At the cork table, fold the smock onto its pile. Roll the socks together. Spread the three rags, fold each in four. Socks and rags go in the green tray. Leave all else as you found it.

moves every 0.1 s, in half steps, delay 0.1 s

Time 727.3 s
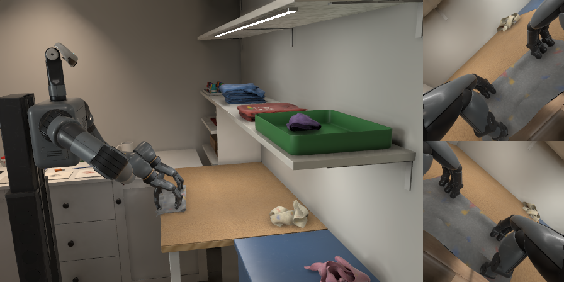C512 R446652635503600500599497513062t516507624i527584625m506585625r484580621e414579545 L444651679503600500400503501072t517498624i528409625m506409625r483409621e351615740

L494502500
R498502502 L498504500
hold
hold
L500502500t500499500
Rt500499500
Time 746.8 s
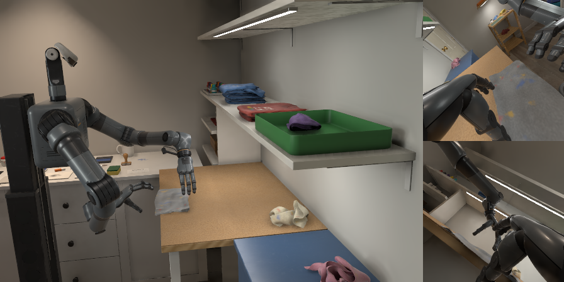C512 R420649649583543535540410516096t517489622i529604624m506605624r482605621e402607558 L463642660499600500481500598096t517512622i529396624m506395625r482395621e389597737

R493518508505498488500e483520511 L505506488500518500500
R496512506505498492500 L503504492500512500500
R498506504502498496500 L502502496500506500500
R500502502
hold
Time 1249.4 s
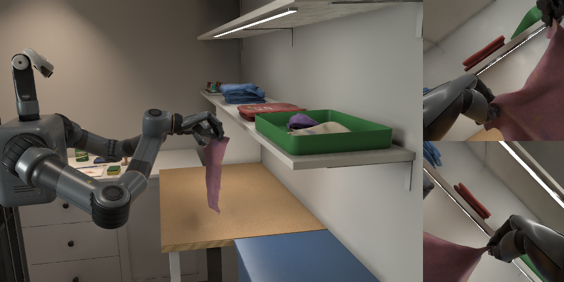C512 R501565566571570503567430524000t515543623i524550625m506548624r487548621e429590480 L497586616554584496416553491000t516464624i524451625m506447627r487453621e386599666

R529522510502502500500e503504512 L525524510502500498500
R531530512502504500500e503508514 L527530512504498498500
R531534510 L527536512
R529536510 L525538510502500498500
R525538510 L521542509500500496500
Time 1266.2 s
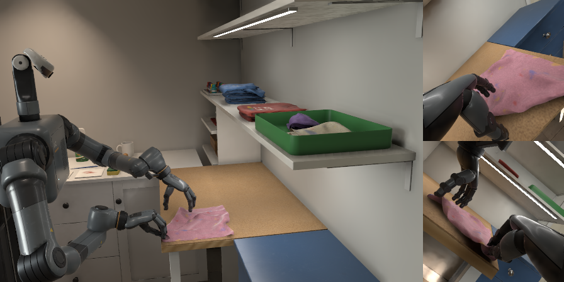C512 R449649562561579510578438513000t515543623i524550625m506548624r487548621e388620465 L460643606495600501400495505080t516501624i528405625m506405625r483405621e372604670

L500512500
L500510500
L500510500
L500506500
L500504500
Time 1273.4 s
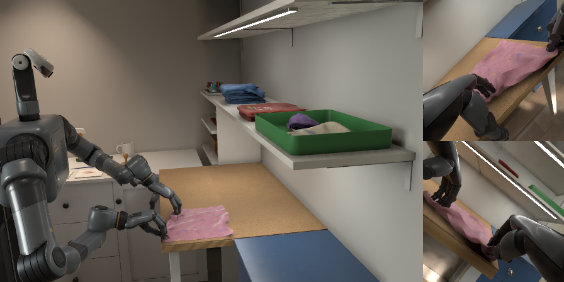C512 R448649562561579510578438513000t515543623i524550625m506548624r487548621e388620465 L445651609496600501400496505079t516501624i528405625m506406625r483405621e358604675

hold
hold
Lm500501500
Lm500500499
Lm500499500
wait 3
L496502502
L490502505
L486502505
L484502505m500502500
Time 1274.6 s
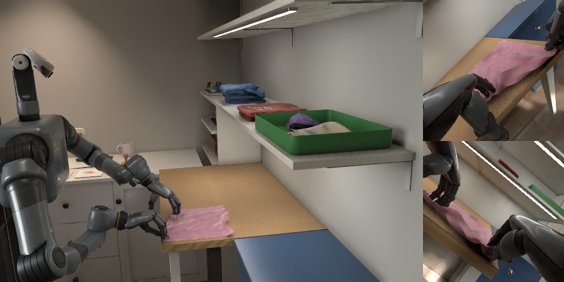C512 R449649562561579510578438513000t515543623i524550625m506548624r487548621e388620465 L444651609496600501400496505080t516501624i528405625m506403625r483405621e357603675

L483502507m500503500
L483500507
L484500505m500503500
L484502505m500503500
L484502505
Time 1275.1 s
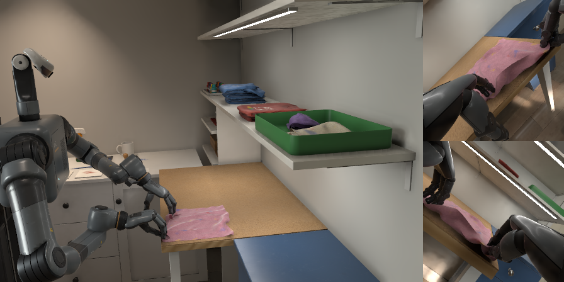C512 R448649562561579510578438513000t515543623i524550625m506548624r487548621e388620465 L439651611495600500400495505080t516501624i528405625m506405624r483405621e353602677

L484502505
L484502505m500502501
L484502505
L484502505
L483502507
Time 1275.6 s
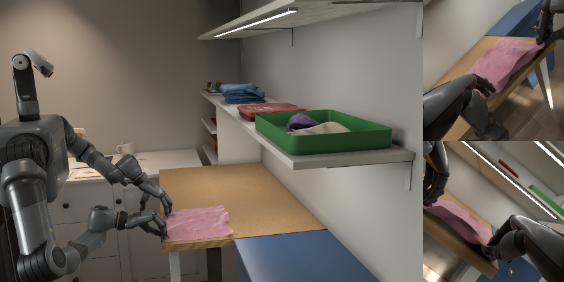C512 R448649562561579510578438513000t515543623i524550625m506548624r487548621e388620465 L435651612496600500400496505080t516501624i528405625m506404625r483405621e349600678

L483502507
L483502507
L488502505
hold
Lm500502500
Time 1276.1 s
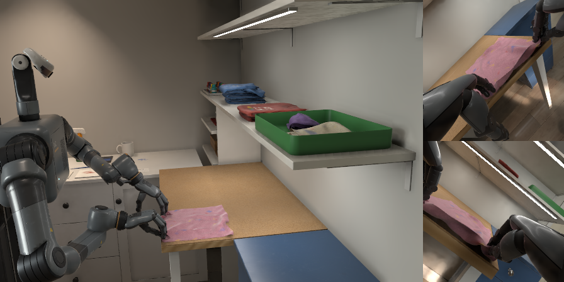C512 R448649562561579510578438513000t515543623i524550625m506548624r487548621e388620465 L431651613496600500400496505080t516501624i528405625m506405625r483405621e345598680

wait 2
L500498500m500502499
L500494500
L500488500m500501500
L500484500m500498500
L502480500
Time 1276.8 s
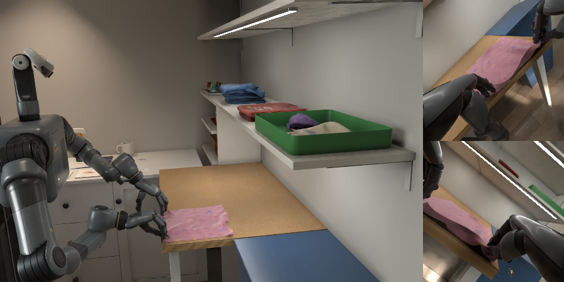C512 R448649562561579510578438513000t515543623i524550625m506548624r487548621e388620465 L431649614495600500400495505079t516501624i528405625m506407624r483405621e346597680

L504476498
L508476499
L514480501
L518484501
L522488501
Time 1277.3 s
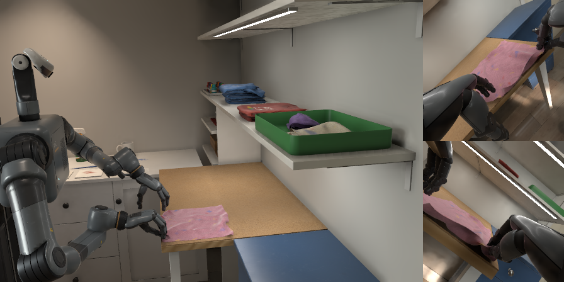C512 R448649562561579510578438513000t515543623i524550625m506548624r487548621e388620465 L433643614495600501400495505079t516501624i528405625m506405624r483405621e348596681

L520492501
L516494501
L512496501
L508498501
L504498500
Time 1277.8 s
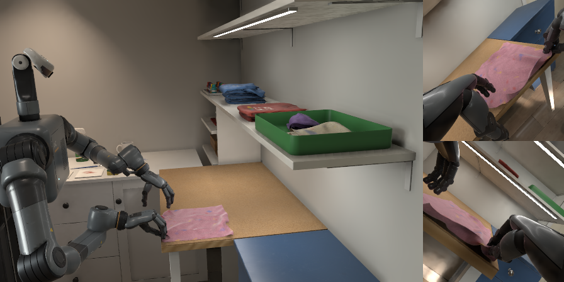C512 R448649562561579510578438513000t515543623i524550625m506548624r487548621e388620465 L438642614495600501400495505079t516501624i528405625m506405624r483405621e352596680

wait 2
L500500500
hold
L504500500500502502500
L510500501500502506500
L514500503501504508500
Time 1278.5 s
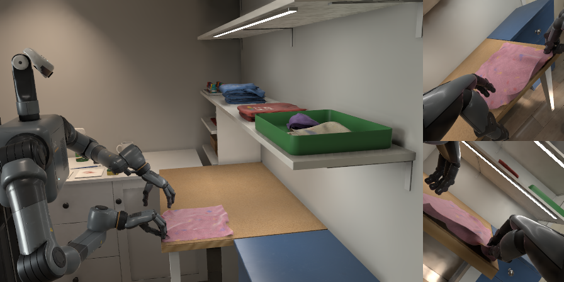C512 R448649562561579510578438513000t515543623i524550625m506548624r487548621e388620465 L439641614494600501400494505079t516501624i528405625m506405624r483405621e353596680

L518500503501506510500
L524500506501508512500
L528500506501510514500
L528500506501508512500
L526502506501506510500
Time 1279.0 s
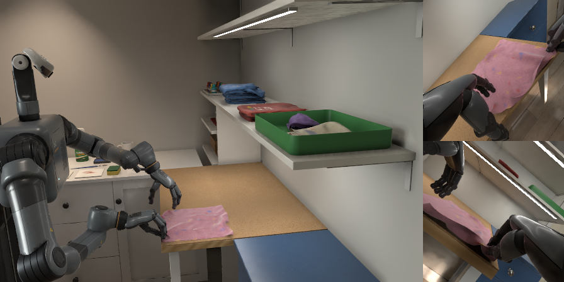C512 R448649562561579510578438513000t515543623i524550625m506548624r487548621e388620465 L444642615484599502402484512079t517501624i528405625m506405624r483405621e361595679

L520510505
L514520503
L506524502
L498522504
L486514505
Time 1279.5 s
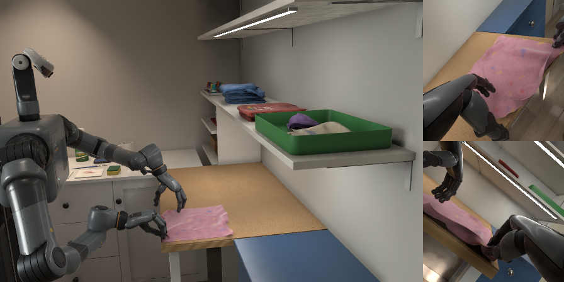C512 R448649562561579510578438513000t515543623i524550625m506548624r487548621e388620465 L448646616479598504403479514079t517501624i528405625m506405624r483405621e365597677

L478508504
L476502506
L473500508
L473498508
L475500508
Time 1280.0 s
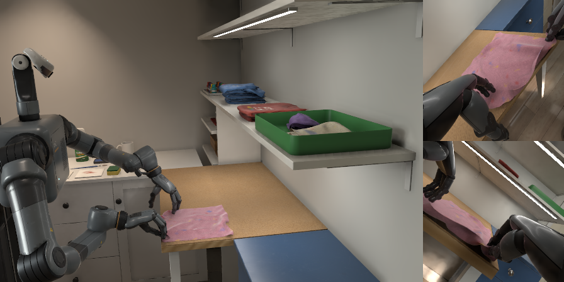C512 R448649562561579510578438513000t515543623i524550625m506548624r487548621e388620465 L443647618480598504403479514079t517501624i528405625m506405624r483405621e360596679

L475500508
L473500508e479480513
L473500510
R500498500 L475500510
L475498508
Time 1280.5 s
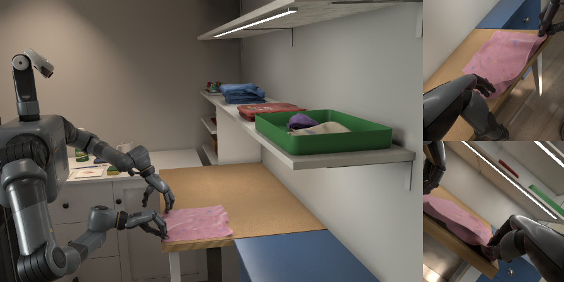C512 R448649562561579510578438513000t515543623i524550625m506548624r487548621e388620465 L435647621480598503403480514079t517501624i528405625m506405624r483405621e353591682

L475498508
L473500510
L473500508
L475500508
L476500506
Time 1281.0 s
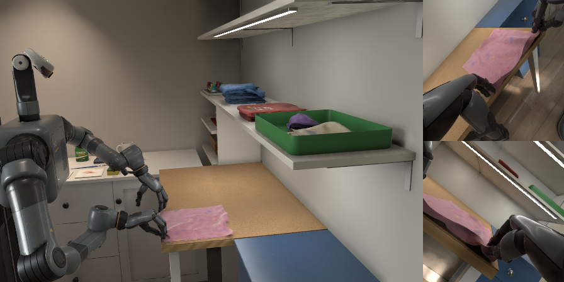C512 R448649562561579510578438513000t515543623i524550625m506548624r487548621e388620465 L428647623480598503403479514079t517501624i528405625m506405624r483405621e347586685

L478498503500502500500e465526490
L482498503e450574469
L486500505500500502500e451590457
L489500507500498502500e461580453
L494500504e478548470
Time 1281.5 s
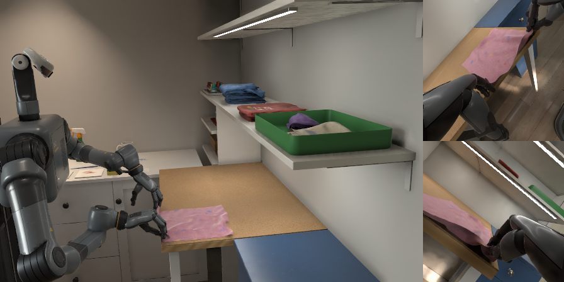C512 R448649562561579510578438513000t515543623i524550625m506548624r487548621e388620465 L424647624480598503403480515079t517501624i528405625m506405624r483405621e336596680

Le495516490
L500500500
hold
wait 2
R496502500500500498500
R492502499500500496500
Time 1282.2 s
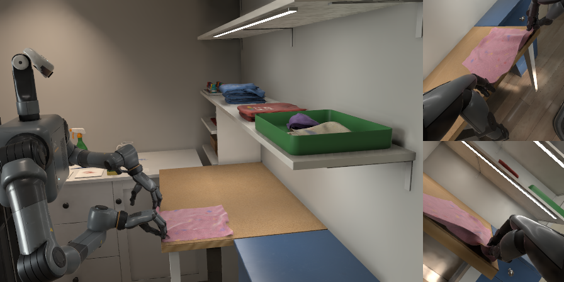C512 R448649562561579510578438513000t515543623i524550625m506548624r487548621e388620465 L423647625479598503403479515079t517501624i528405625m506405624r483405621e333602676

R488502499500500494500
R484504499502500494500
R484506497503500492500
R484506497501500492500
R484504499501500492500
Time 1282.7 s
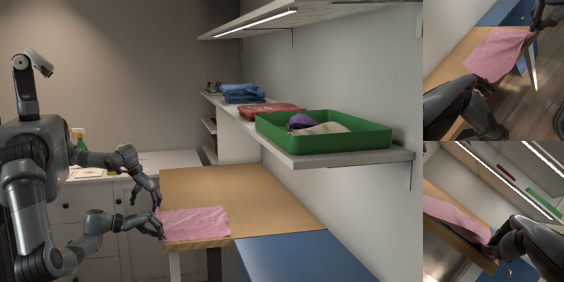C512 R446649562564576511575435512000t515543623i524550625m506548624r487548621e386620465 L423647625479598503403479515079t517501624i528405625m506405624r483405621e333602676

R484504499503500492500
R486504499502500494500
R490504497500500496500
hold
hold
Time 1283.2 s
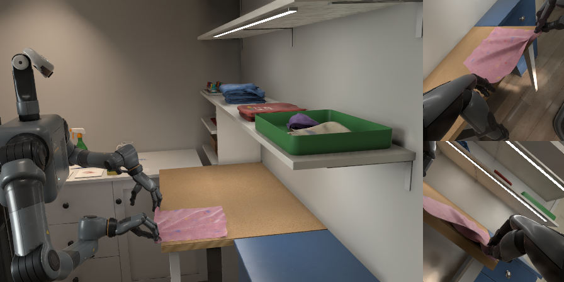C512 R442651561570571512570429512000t515543623i524550625m506548624r487548621e384621464 L423647625479598503403479515079t517501624i528405625m506405624r483405621e333602676

hold
Rt505526487i499483492m500494496r500501500
Rt503510495i500496497m500505500r499508500
Rt502491500i501510501m500514500r499515500
Rt502484501i502516500m500516501r499516500
Rt502482501i502517500m500515501
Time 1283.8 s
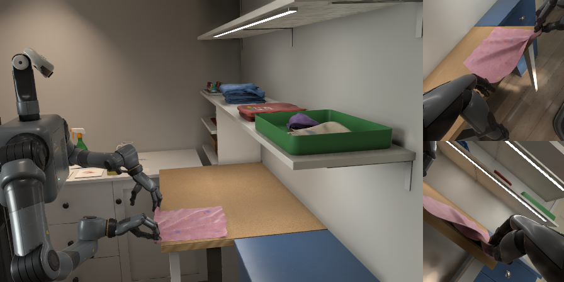C512 R442651561570571512570429512000t515541622i524555625m506555624r486558621e384621464 L423647625479598503403479515079t517501624i528405625m506405624r483405621e333602676

Rt502487501i501512499m500511500r499506500
Rt500496500i500504500m500503500
Rt500501500i500499500
Rm500498500
hold
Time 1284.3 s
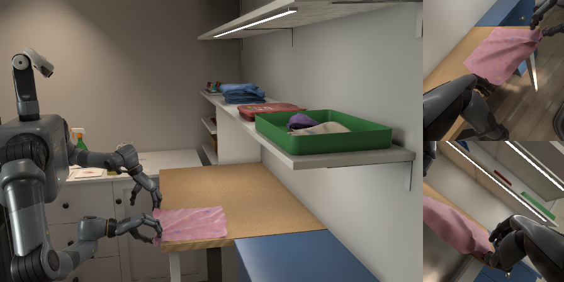C512 R442651561570571512570429512025t517526623i525567625m506567625r486566621e384621464 L423647625479598503403479515079t517501624i528405625m506405624r483405621e333602676

hold
hold
R494500500t500498500i500502500m500502500r500502500 L500494498e494532478
R486500499t500496500i500503500m500504500r500504500 L500488498e487566449
R478500497i500503500 L500480498e488592415
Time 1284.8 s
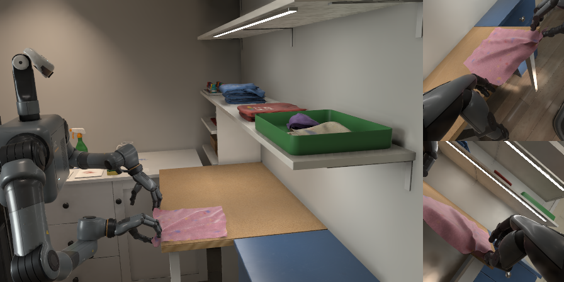C512 R441651561570571512570429512023t517527623i525567624m506566624r486567621e384621464 L423646625479598503403479515079t517501624i528405625m506405624r483405621e332605674

R474498496498500502500 L502474500e499598396
R474494496498500506500 L508466501e520572415
R478488495499500512500 L516462501e537540452
R490478495497500516500 L526462502500496498500e543518481
R502470498497500516500 L530468500500492494500e540508495
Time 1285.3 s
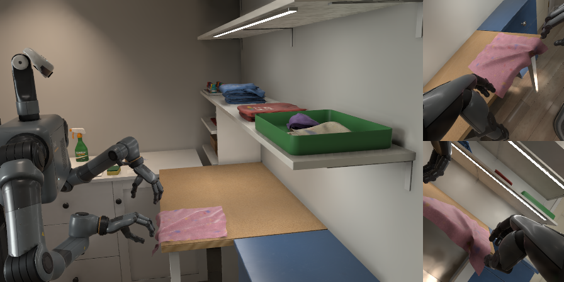C512 R434649560565575511574434513030t517524623i526570624m506570625r485570621e381620463 L425637625480598503403480514079t517501624i528405625m506405624r483405621e334625653

R506464498497500516500 L534472498501490490500
R508460499497500516500 L536474498499490488500
R510460499497502516500e514500505 L538478499499490488500
R512460501497502518500 L542482501501488488500
R516462501497500518500 L542484501501490490500
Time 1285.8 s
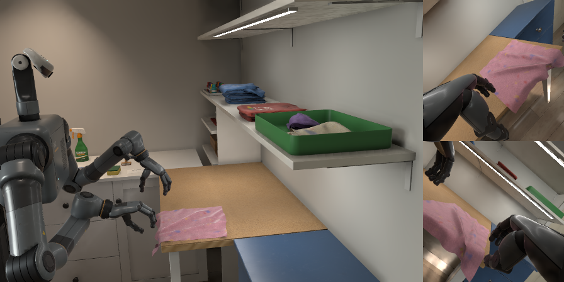C512 R436639559552585508584447514030t517524623i526570624m506570625r485570621e382620462 L436630625489599501401489505079t517501624i528405625m506405624r483405621e344627652

R520466501497500518500 L542484501499492492500
R528468502497500518500 L542486503501492492500
R536468504497500518500 L542490503501494492500
R540472503497502518500 L540492503500494494500
R540476503497502516500 L536494502500494494500
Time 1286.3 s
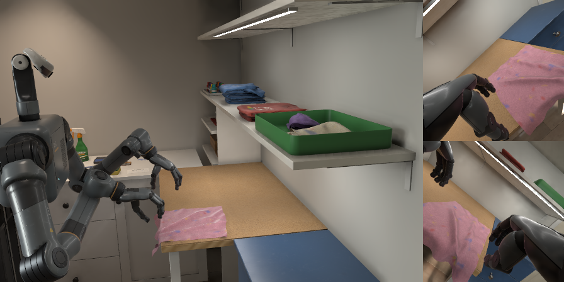C512 R442631560538592506591461515030t517524623i526570624m506570625r485570621e388621467 L446627625496600500400496498079t517501624i528405625m506405624r483405621e353627651

R536478502497502512500e535498522 L532494502
R528482502499502510500e531496518 L524496502500498496500
R522488501499500508500 L518498501
R516492501498500506500 L512500501
R508496501
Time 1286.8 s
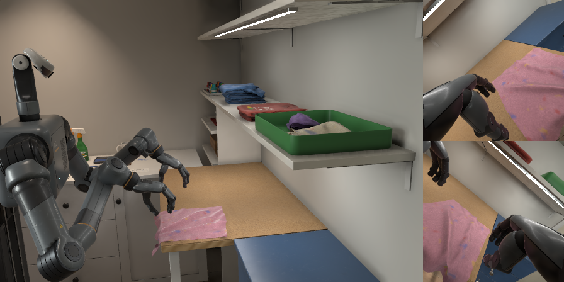C512 R451626560526596504595474514030t517524623i526570624m506570625r485570621e396621473 L455626626499600500400499494079t517501624i528405625m506405624r483405621e359626651

L502500498
hold
hold
R506500500t500497500i500503500m500503500r500503500 L502500500500498500500t500503500i500497500m500497500r500498500
R512500503500500502500t500491500i501509500m500508500r499508500 L506500500t500508499i501492500m500492500r499492500
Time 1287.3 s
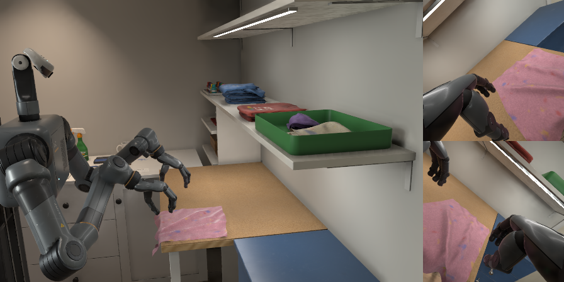C512 R452626560526597503596474514030t517524623i526570624m506570625r485570621e397621474 L455626625500600500400500494079t517501624i528405625m506405624r483405621e360626651

R516500505t500486500i501514500m500514500r499512500 L512500499500498500500t500511498i501490499m500488500r499489500
R522500505500500504500t500483500i502517500m500517500r499516500 L516500499
R528502506500500506500t500482500i502517500m500518500r499516500 L518500497500498498500i500496499m500495500
R532502508500502506500t500484501i502517500m500518500r499516500 L520502495500496498500
R534504508500502506500t500485499i502516499m500517500r498518500 L522504496500496500500
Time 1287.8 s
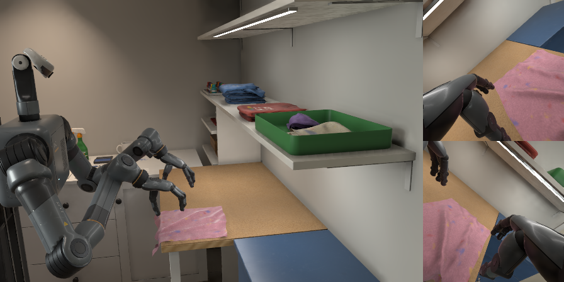C512 R457626562522598503597478514074t517502624i528592625m506592625r483591621e400621477 L459626625500600500400500492096t516512622i529394623m506393624r482394621e363625650

R533504510500500506500t500488498i501511499m500512500 L524504496
R534506508500500506500r499508499 L524506496500498500500
R534506508500500504500 L524506496500496500500
R531508510500500504500r500501500 L524506496
R531510510500500506500e519490513 L524508496500498498500
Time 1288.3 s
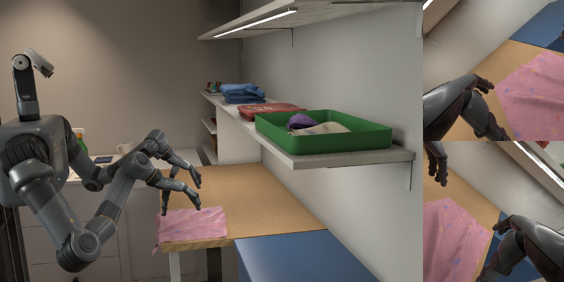C512 R466628564517599502598483514096t517488622i529605624m506607625r482606621e404620481 L465627624500600500401500489096t516513622i529394623m506393624r482394621e368625649

R531510510500502506500e519490513 L524510494500498498500
R531512510500502506500 L524510494
R529514510500500506500 L524510494500498500500
R529512510500500506500 L524512494
R529514510500500506500 L524514494
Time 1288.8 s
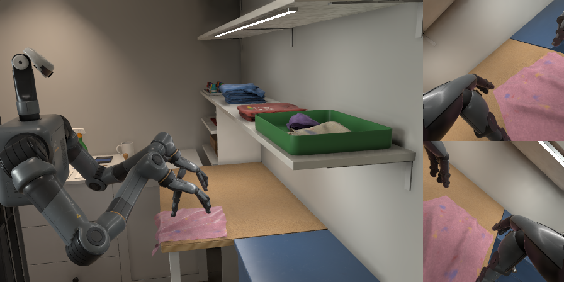C512 R475631567510600501599490513096t517487622i529605624m506607625r482607621e409618486 L473630622500600500401500487096t516513622i529394623m506393624r482394621e373623647

R527518512500500506500 L527516492
R527520510500502506500 L525520492
R525522510500502506500 L522522494
R521522509500500506500 L523522492
R519524509500500506500 L521526491
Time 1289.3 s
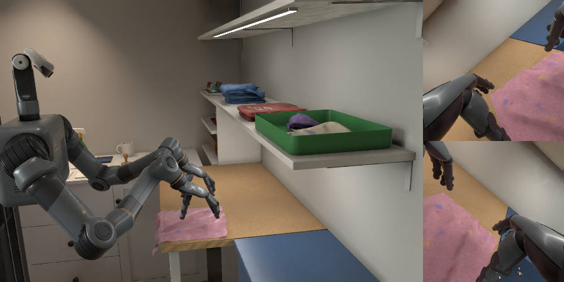C512 R482637570503600501599497512096t517487622i529605624m506607625r482607621e413617491 L480635620500600500401500487096t516513622i529394623m506393624r482394621e377623645

R518526507 L517528493
R514528507500500502500 L514530495
R508530505 L508530497
R504532502 L504532498
R502528500 L502530498
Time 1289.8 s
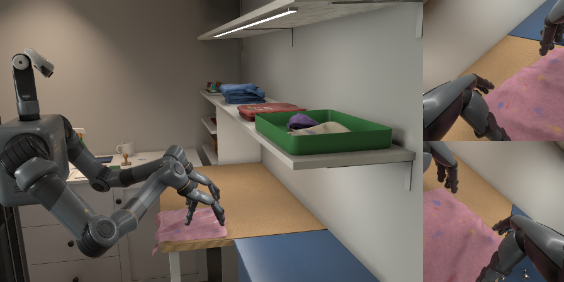C512 R486644572500600500599500512096t517487622i529605624m506607625r482607621e414617494 L484642619500600500401500487096t516513622i529394623m506393624r482394621e378623642

R502522500 L500524498
R500516502 L500518500
R500512502 L500512502
R500508500 L500506500
hold
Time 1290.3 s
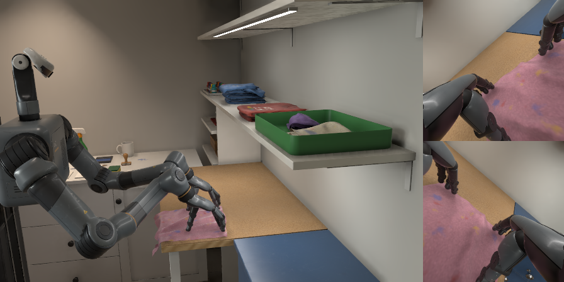C512 R486649572500600500599500512096t517487622i529605624m506607625r482607621e412618494 L484649619500600500401500487096t516513622i529394623m506393624r482394621e377624642

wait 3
L500500500
R500502500 L500502500
L500504500
R498504500 L500504500
L498504500
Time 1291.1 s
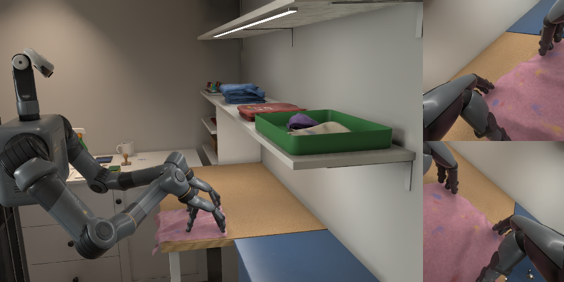C512 R486650572500600500599500512096t517487622i529605624m506607625r482607621e412618494 L485649619500600500401500487096t516513622i529394623m506393624r482394621e377624642

R500504500 L498504500
L500504500
hold
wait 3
R500502500 L500502500
L500504500
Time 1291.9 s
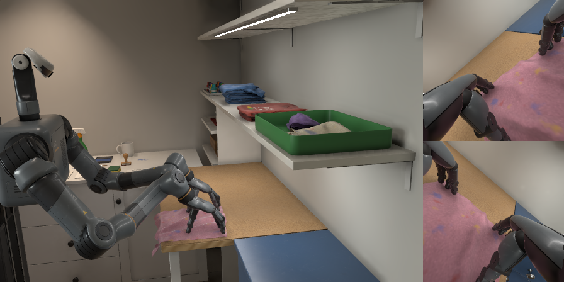C512 R486651572500600500599500512096t517487622i529605624m506607625r482607621e412618494 L484650619500600500401500487096t516513622i529394623m506393624r482394621e376624642

R500504500 L500504500
R500504500 L498504500
R498504500 L498506500
R500504500
hold
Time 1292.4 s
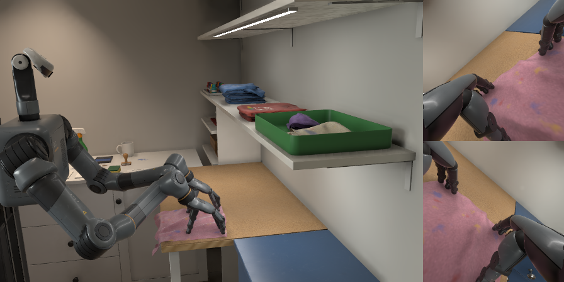C512 R486652572501600500599499512096t517487622i529605624m506607625r482607621e412619494 L484651619501600500401501487096t516513622i529394623m506392624r482394621e376625641

Lm500501501
R500502500
hold
hold
L500506500m500502500
R500504500m500499500
hold
L500506500m500502501
R502504500m500499500
hold
Rm500499500
hold
R500504500
hold
Rm500499501
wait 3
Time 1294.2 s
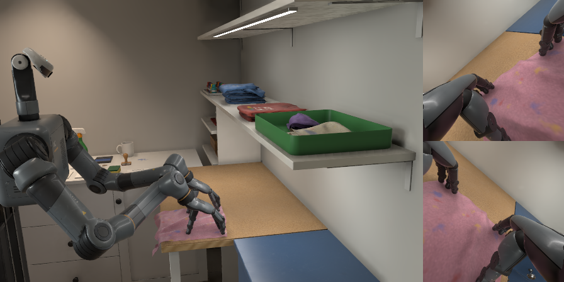C512 R486652572501600500599499512096t517487622i529605624m506608624r482607621e411619494 L484651619501600500401501487096t516513622i529394623m506393625r482394621e376625641

Rm500498501
R506504502 L502508502
R512504503 L508508505m500503501
R516506503 L512506507
R518506505m500502500 L511508509m500501500
R518508505 L513508509m500498500
R520508505m500507499 L513508511
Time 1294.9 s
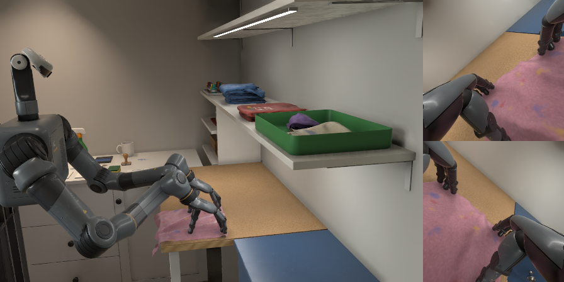C512 R488652572501600500599499512096t517487622i529605624m506601626r482607621e413618496 L486651619502600500401502488096t516513622i529394623m506398625r482394621e377624641

R520506505m500509499 L513508511m500494499
R520506503m500510499 L513508511m500493499
R520506503m500508499 L515508511m500492499
R520506505m500508499 L515508511m500492499
R520504505m500507498 L513506509m500492499
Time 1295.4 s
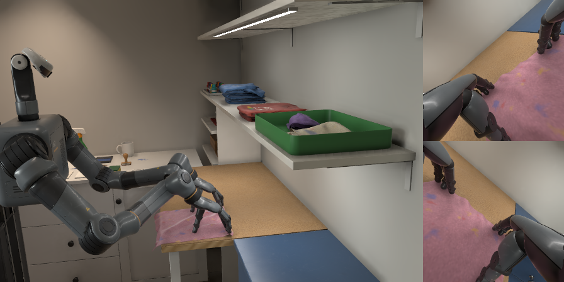C512 R492652573501600500599499512096t517487622i529605624m506606625r482607621e415617498 L489651621501600500401501487096t516513622i529394623m506397625r482394621e379623641

R520504503 L513506509m500492499
R520504503 L513506509
R518504503m500502500 L513506509
R518504503m500501500 L513506509
R518504505m500500501 L513506509m500496500
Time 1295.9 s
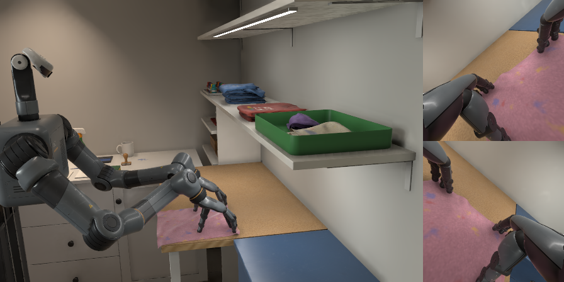C512 R497652575501600500599499512096t517487622i529605624m506610624r482607621e417615500 L492651623501600500401501487096t516513622i529394623m506392624r482394621e381622641

R518504505 L511506509
R518506505m500501500 L513506509m500497500
R518506505 L513506509
R518506505 L513508509m500498500
R518506503 L513508509
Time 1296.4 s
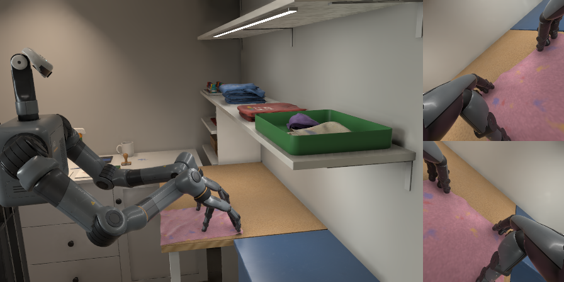C512 R500652575501600500599499512096t517487622i529605624m506607625r482607621e419614503 L494651624501600500401501487096t516513622i529394623m506391625r482394621e384620641

R518506503 L513508509m500498500
R520506505 L513508509
R520506505 L515508511m500498499
R518506505 L515508511m500497499
R518506505m500504500 L513508509
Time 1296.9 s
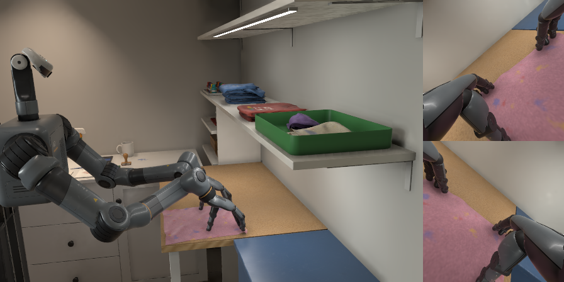C512 R505652576501600500599499512096t517487622i529605624m506606625r482607621e421612506 L497651626502600500401502487096t516513622i529394623m506393625r482394621e386619641

R514506503 L510508507
Rm500505500
Rm500505499
Lm500495499
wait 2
Lm500496500
